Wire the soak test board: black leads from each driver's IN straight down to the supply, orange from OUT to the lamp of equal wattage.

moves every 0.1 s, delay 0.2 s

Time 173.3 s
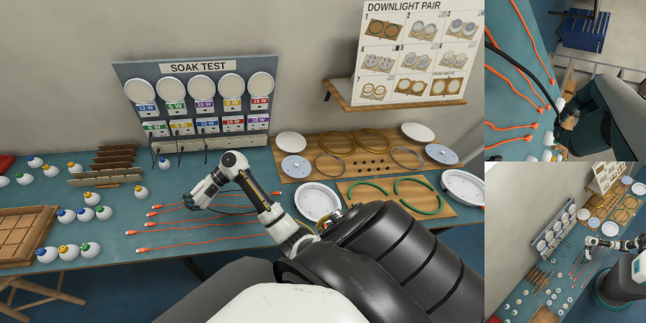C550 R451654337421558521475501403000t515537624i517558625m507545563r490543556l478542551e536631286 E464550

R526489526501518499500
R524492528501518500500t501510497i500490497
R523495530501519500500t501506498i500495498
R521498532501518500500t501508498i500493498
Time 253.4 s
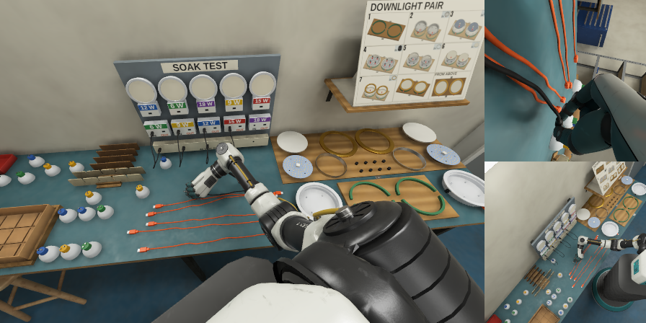C550 R447668354420556521475500403000t515537624i516559626m507544563r490541557l479541551e523624300 E464550

R544471505499516500500t501512496i502486495r500502499
R545474509499518499500t501514495i502485494
R543479513499519499500t502516494i503483493
R542484517500519499500t502518494i503482493
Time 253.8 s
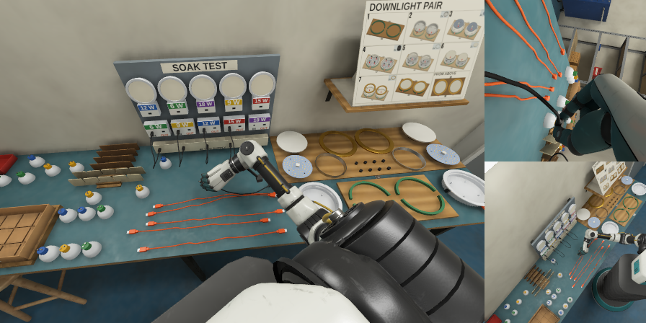C550 R464655357426557536455499411000t515537624i516559626m507545562r490543556l478542551e547625296 E464550

R541489521500518499500
R539493525500518498500t501514495i503484494
R538497529500519498500t501512496i502485495
R536501532501519499500t500507498i501490497
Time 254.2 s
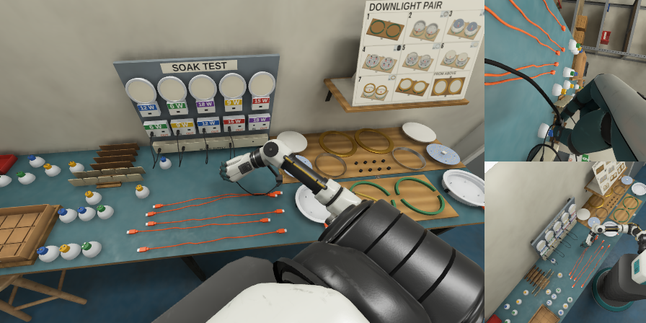C550 R482649365440559554433500426000t515538624i516559626m507545562r490543556l478542551e572614296 E464550

R533505534501519500500
R530508535501519500500t501509497i502488496
R527511537501519501500t501511496i502487496
R525514539501519501500t501513495i502485495
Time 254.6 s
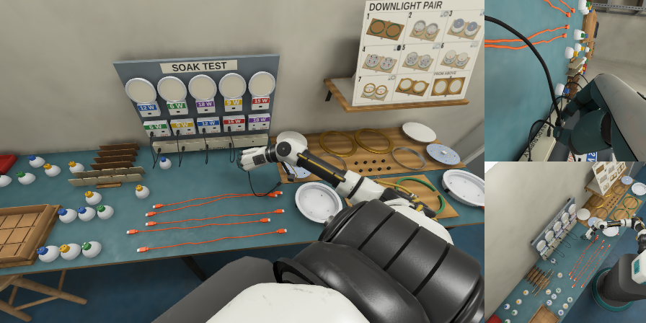C550 R498651380458559569415500447000t515537624i515560626m507545562r490543556l478542551e583603298 E464550

R521518541502519501500t501514495i503483494
R516520541502518501500t501516494i503481493
R509520538502516501500
R503517534502513501500
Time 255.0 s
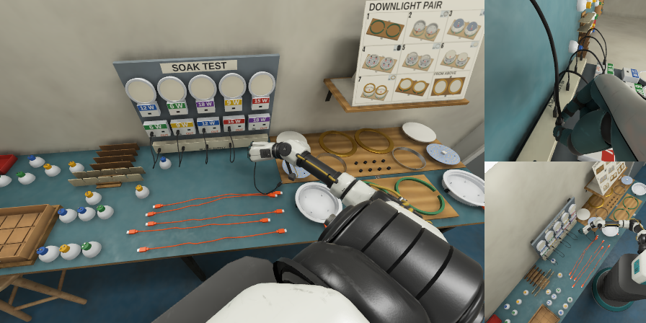C550 R509658397477557578404499472000t515538624i516559626m507545562r490543556l478542551e579607298 E464550

R498513525501508500500
R496508517500505500500
R497503508
Rt501511496i503486495
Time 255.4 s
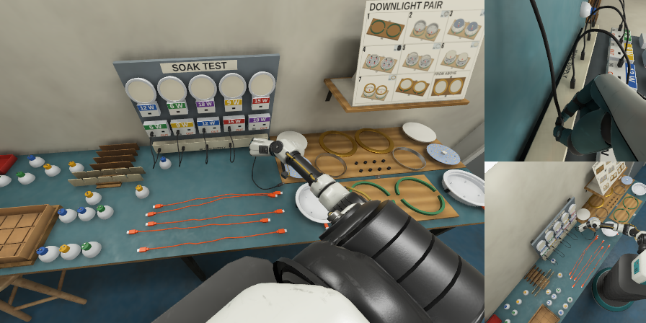C550 R512665411489556582401498488000t515538624i515559626m507545562r490543556l478542551e566615301 E464550

Rt501507498i502490497
Rt500507498
Rm500500501
Rr499500501
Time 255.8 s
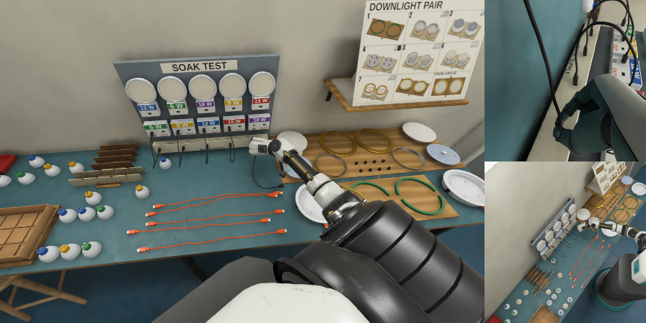C550 R511665412490556582401498489000t516537624i516559626m507545562r490543556l478542551e562615303 E464550

hold
hold
hold
hold
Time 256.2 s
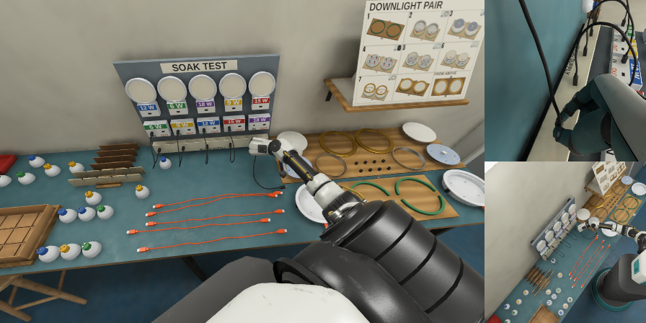C550 R511665412490556582401498489000t515537624i516559626m507545563r490543557l478542551e563615303 E464550

hold
hold
hold
hold
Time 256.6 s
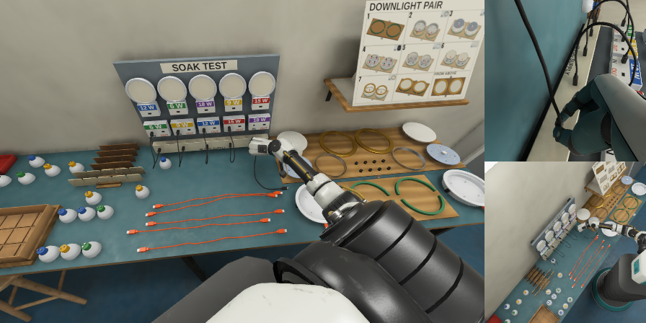C550 R511665412490556582401498489000t515537624i516559626m507545563r489543557l478542551e562615303 E464550

hold
hold
hold
hold
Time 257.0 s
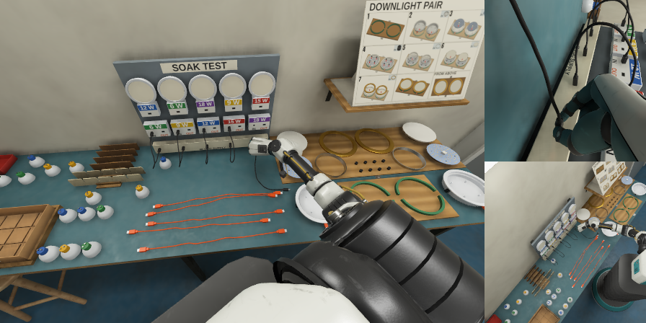C550 R511665412490556582401498489000t515537624i516559626m507545563r489543557l478542551e562615303 E464550

hold
hold
hold
Rt502508497i501491497
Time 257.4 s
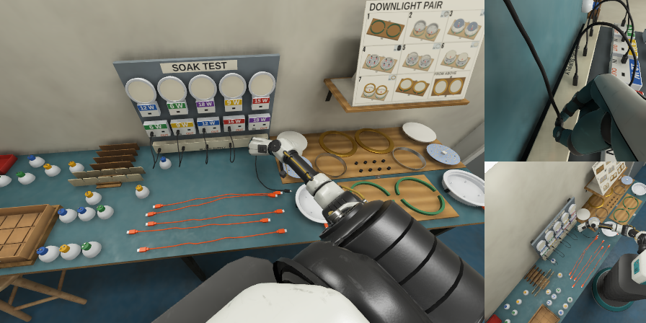C550 R511665412490556582401498489000t515537624i516559626m507545563r489543557l478542551e562615303 E464550

hold
hold
hold
R498497503500505499500
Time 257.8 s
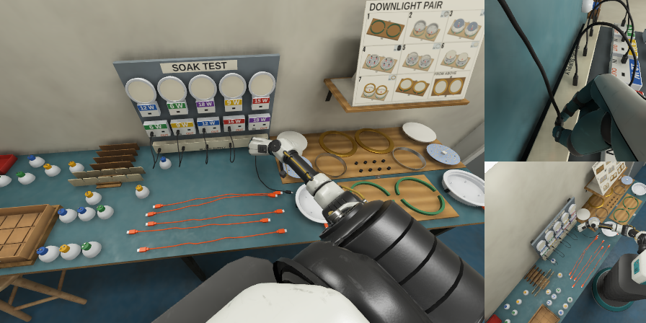C550 R511665412490556582401498489000t516537624i516559626m507545563r489543557l478542551e562615303 E464550

R497497506500510499500t500509498i502489497r500500499
R496497506500508500500t500510497i502488496
R498498504i501489497
R500498505t500509497m500500499
